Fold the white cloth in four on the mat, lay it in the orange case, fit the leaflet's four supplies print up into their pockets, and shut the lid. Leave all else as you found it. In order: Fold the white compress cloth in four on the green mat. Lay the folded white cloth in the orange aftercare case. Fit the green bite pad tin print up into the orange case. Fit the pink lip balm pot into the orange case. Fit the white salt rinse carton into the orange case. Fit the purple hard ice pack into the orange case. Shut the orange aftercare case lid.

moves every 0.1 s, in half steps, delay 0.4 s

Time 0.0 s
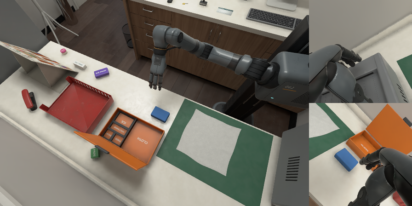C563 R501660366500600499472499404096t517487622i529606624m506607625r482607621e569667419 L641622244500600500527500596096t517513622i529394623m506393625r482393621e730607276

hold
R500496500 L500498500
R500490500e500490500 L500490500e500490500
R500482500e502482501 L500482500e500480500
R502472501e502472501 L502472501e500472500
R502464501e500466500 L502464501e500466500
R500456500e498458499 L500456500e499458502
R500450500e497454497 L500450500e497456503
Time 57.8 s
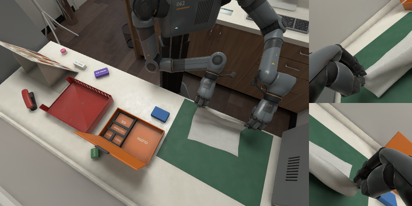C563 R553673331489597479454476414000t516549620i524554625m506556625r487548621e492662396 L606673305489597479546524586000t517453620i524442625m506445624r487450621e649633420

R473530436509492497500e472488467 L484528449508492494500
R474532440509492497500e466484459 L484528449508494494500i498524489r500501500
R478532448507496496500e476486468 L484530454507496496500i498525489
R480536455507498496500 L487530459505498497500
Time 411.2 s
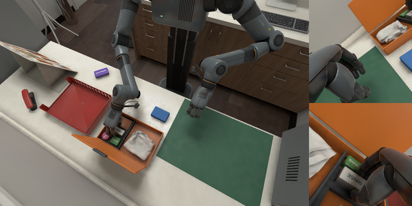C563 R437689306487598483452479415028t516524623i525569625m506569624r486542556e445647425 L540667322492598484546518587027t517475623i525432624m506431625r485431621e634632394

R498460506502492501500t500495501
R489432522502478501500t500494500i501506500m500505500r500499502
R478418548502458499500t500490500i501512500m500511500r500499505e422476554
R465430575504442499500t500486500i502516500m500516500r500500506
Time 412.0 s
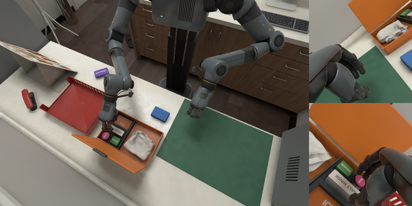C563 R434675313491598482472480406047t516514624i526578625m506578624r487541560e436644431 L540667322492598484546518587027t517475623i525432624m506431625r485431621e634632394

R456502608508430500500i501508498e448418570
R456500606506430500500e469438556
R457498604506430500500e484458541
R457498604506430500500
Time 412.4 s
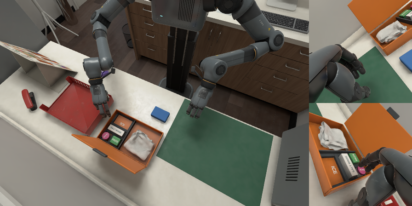C563 R425672335498599484521485404092t517492623i529601625m506601625r487540566e416632452 L540667322492598484546518587027t517475623i525432624m506431625r485431621e634632394

R459500605506430502500
R457500604506430502500
R456500606506430502500
R458500607505430504500
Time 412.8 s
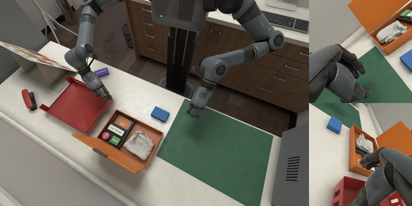C563 R415672360504599490571490431096t517487622i529606623m506607625r487541566e408617467 L540667322492598484546518587027t517475623i525432624m506431625r485431621e634632394

R456500606505430504500
R457508602505432504500
R461520599505432506500
R469540583505440506500
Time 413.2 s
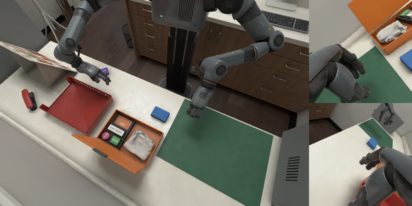C563 R408671380506600494595493469096t517487622i529606623m506607625r487541566e407614470 L540667322492598484546518587027t517475623i525432624m506431625r485431621e634632394

R479556556503452503500
R490552528503470503500
R495526511
R499506502
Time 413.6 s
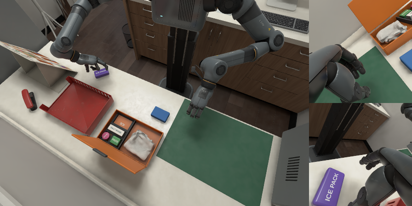C563 R400674402503600499598497518096t517487622i529606623m506607625r487541566e407611473 L540667322492598484546518587027t517475623i525432624m506431625r485431621e634632394

R500500500500500500500
hold
hold
R505518504500502500500
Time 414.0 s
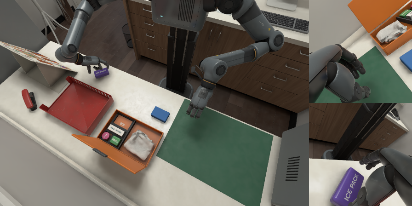C563 R397683407502600501593498536096t517487622i529606623m506607625r487541566e407613472 L540667322492598484546518587027t517475623i525432624m506431625r485431621e634632394

R510534507500504500500e501506502
R509538505
R503532503
R502520501
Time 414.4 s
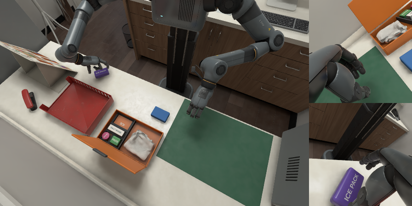C563 R398683407502600500593498535096t517487622i529606623m506607625r487541566e407614472 L540667322492598484546518587027t517475623i525432624m506431625r485431621e634632394

hold
hold
Rt500503501i499493502m500497500
Rt500508502i499491502m500492500
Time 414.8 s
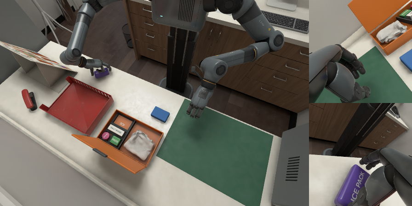C563 R399691408502600501594498534096t517487622i529606623m506607625r487541566e408616472 L540667322492598484546518587027t517475623i525432624m506431625r485431621e634632394

Rt500511502i499491501m500489500
Rt500499499i500498500m500495500
Rt500504501m500499500
Rt500509502i500497501m500498500
Rt500515503i500495501m500497500r500500497
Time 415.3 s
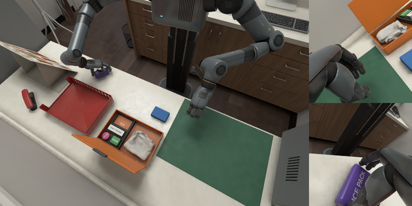C563 R399691408502600501594498534096t517489622i529601625m506604625r487541566e408616472 L540667322492598484546518587027t517475623i525432624m506431625r485431621e634632394

Rt500516503i500493501m500494500
Ri499493502r500500497
Ri499492502m500493501r500500497
R502498501r500500497
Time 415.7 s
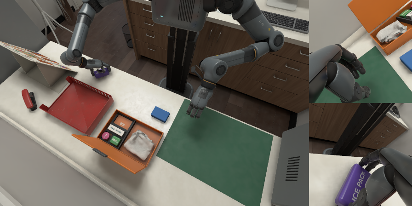C563 R399691408502600501594498534093t517491623i528600624m506600624r487541566e408616472 L540667322492598484546518587027t517475623i525432624m506431625r485431621e634632394

R502492501
R500484500t501513503r500500497
R500474500
R500466500
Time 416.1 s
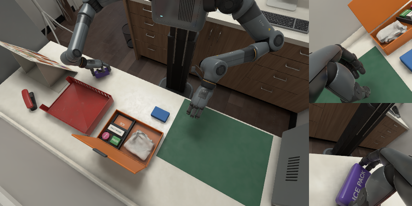C563 R399691408502600500594498534091t517493623i529601625m506600624r487541563e408616472 L540667322492598484546518587027t517475623i525432624m506431625r485431621e634632394

R499460502r500501498
R499462502
R500478500
Rr500501499
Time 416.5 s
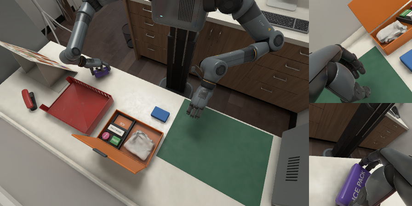C563 R399688408502600500594498534091t516492623i528600625m506600625r487541559e408615473 L540667322492598484546518587027t517475623i525432624m506431625r485431621e634632394

hold
hold
R507472490500506500500
R514450473499512502500
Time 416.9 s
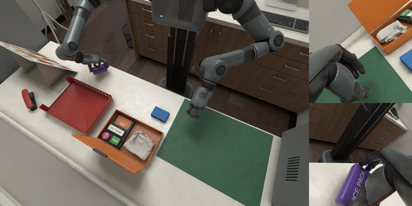C563 R399681408502600500594498534092t517492623i528600625m506600625r487542557e407611474 L540667322492598484546518587027t517475623i525432624m506431625r485431621e634632394

R530450440497520503500
R547468412498526501500
R554482393498530501500
R555494391497530503500
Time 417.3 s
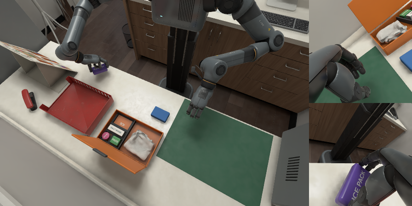C563 R400679407502600500595498532091t517492623i528600625m506600625r486542557e407611474 L540667322492598484546518587027t517475623i525432624m506431625r485431621e634632394

R557496390495528503500e507526440
R561496391495528503500
R561494391495530503500
R561494391494530505500
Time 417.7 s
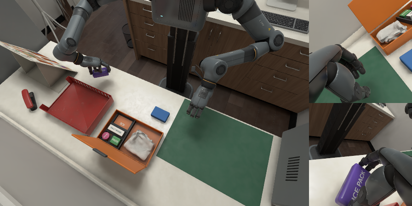C563 R408671391500600499599500515091t517492623i528600625m506600625r486542557e407613467 L540667322492598484546518587027t517475623i525432624m506431625r485431621e634632394

R561492391496530505500t502514502
R561492391496530505500
R563492393494528505500
R563492393494528505500
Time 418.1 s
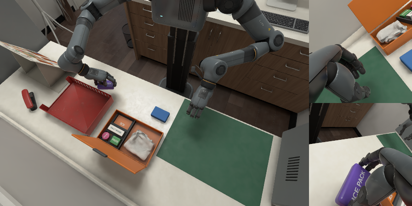C563 R421671367498600497600502493091t517492623i528600625m506600625r486542557e409619453 L540667322492598484546518587027t517475623i525432624m506431625r485431621e634632394

R557500398495528503500
R549514406495526503500
R530532426497520503500
R511542447497514503500
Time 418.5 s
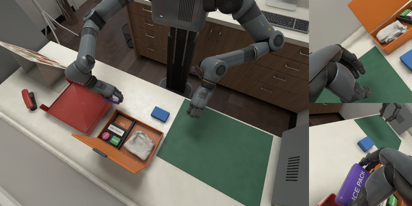C563 R434670343494600496596505472091t518493623i528600625m506600625r486542557e415623436 L540667322492598484546518587027t517475623i525432624m506431625r485431621e634632394

R499532475
R498512493
R498502501
hold
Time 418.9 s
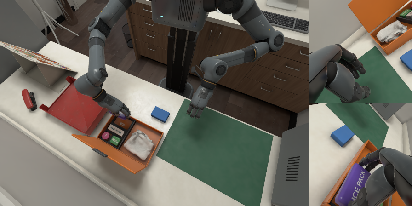C563 R444672323491600496589506455091t518493623i528600625m506600625r486542557e424624421 L540667322492598484546518587027t517475623i525432624m506431625r485431621e634632394

Rt500513502
hold
R501508498
R500526494498500501500
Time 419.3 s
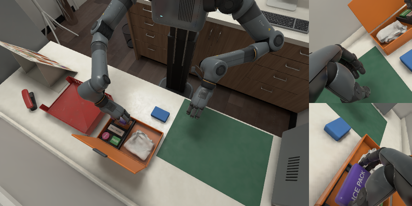C563 R444676320490599495587506452091t518493623i528600625m506600625r486542557e426625419 L540667322492598484546518587027t517475623i525432624m506431625r485431621e634632394

R500536492
R500534494498500501500
R501524496
R500520500
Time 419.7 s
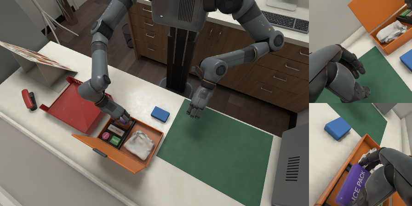C563 R443677320490599495587506452091t517493623i528600625m506600625r486542557e427625419 L540667322492598484546518587027t517475623i525432624m506431625r485431621e634632394

R499514502499500498500
R501516502
R500518500
hold
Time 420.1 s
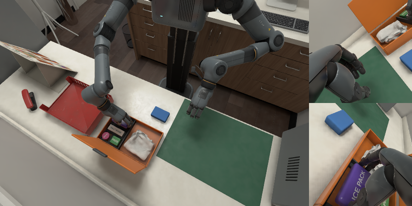C563 R443685318489599494587506452091t517493623i528600625m506600625r486542557e429627418 L540667322492598484546518587027t517475623i525432624m506431625r485431621e634632394

hold
hold
R502498501501502498500
hold
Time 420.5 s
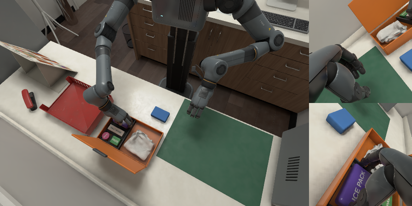C563 R444687318490599494587506452090t517492623i528599625m506599625r486542557e430628418 L540667322492598484546518587027t517475623i525432624m506431625r485431621e634632394

R500498500
Rt500507502i500497501m500497500
R502500501t499500500i500499500m500499500
Rt500499500i500501500m500501500
